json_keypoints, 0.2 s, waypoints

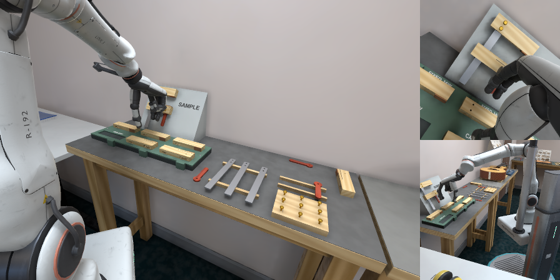R 277 558 102, 0 2 -100, 72 70 1, 76, tips 22 18 177, 34 116 178, 9 116 178, -14 57 94, -31 55 85. Base. Camera 216 -267 392, 35 84 -42, 93 -36 6
{"arm": {"points": [276.9, 555.8, 222.1, 242.3, 524.8, 101.4, 311.5, 591.9, 102.8], "thumb": [21.5, 17.9, 176.9], "index": [33.6, 115.6, 178.0], "middle": [9.2, 115.5, 178.1], "ring": [-14.3, 57.3, 94.0], "little": [-30.6, 55.3, 84.7]}, "base": [0.0, 0.0, 0.000]}

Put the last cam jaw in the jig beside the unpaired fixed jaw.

{"arm": {"points": [324.8, 511.7, 219.9, 279.6, 469.2, 99.3, 370.5, 557.0, 100.5], "thumb": [21.5, -0.1, 176.9], "index": [33.6, 132.6, 178.0], "middle": [9.2, 133.5, 178.1], "ring": [-14.3, 57.6, 93.8], "little": [-30.1, 54.9, 84.0]}, "base": [0.0, -0.2, 0.000]}
